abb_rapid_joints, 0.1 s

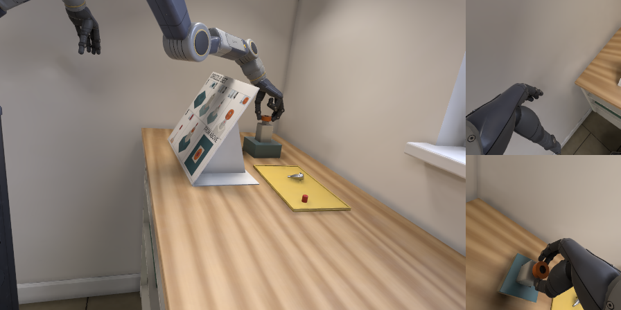R joints 6 48 -2 37 -28 -61 55, 675 -338 977, 0 0 -100, 63 -78 -1, 34, tips 14 20 124, 24 70 125, 6 69 125, -10 43 56, -22 42 51. L joints 62 44 -93 131 11 -109 70, 387 200 1131, 0 -1 -100, -91 -42 0, 96, tips 15 12 123, 21 -106 124, 4 -106 125, -13 -107 122, -28 -104 102. Torso joints 788. Base. Camera -421 -699 1184, 88 38 -30, 43 -90 12
T_ROB_R: MoveAbsJ [6.3,48.3,-2.0,36.6,-28.0,-60.8,55.3], vmax, fine, tool0;
T_ROB_R: g_MoveTo 34.3;
T_ROB_R: Set_thumb [13.6,20.5,124.0];
T_ROB_R: Set_index [23.9,70.2,125.3];
T_ROB_R: Set_middle [6.2,69.4,124.6];
T_ROB_R: Set_ring [-10.0,43.4,55.6];
T_ROB_R: Set_little [-21.9,42.0,50.9];
T_ROB_L: MoveAbsJ [61.8,43.6,-92.8,131.4,11.4,-108.6,70.2], vmax, fine, tool0;
T_ROB_L: g_MoveTo 96.0;
T_ROB_L: Set_thumb [15.1,12.0,123.1];
T_ROB_L: Set_index [21.1,-105.7,124.2];
T_ROB_L: Set_middle [4.0,-106.2,125.3];
T_ROB_L: Set_ring [-12.5,-106.9,121.5];
T_ROB_L: Set_little [-28.1,-104.4,102.2];
Set_torso [788.3];
Set_base [0.0,0.0,0.0];

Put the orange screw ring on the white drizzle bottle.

T_ROB_R: MoveAbsJ [16.7,44.0,-14.7,44.5,-5.3,-53.3,26.5], vmax, fine, tool0;
T_ROB_R: g_MoveTo 42.9;
T_ROB_R: Set_thumb [13.8,17.4,124.0];
T_ROB_R: Set_index [23.9,75.7,125.3];
T_ROB_R: Set_middle [6.1,74.8,124.6];
T_ROB_R: Set_ring [-9.9,41.9,58.6];
T_ROB_R: Set_little [-21.9,41.0,52.9];
T_ROB_L: MoveAbsJ [61.9,43.6,-92.9,131.2,11.4,-108.4,70.1], vmax, fine, tool0;
Set_base [0.0,0.1,0.0];
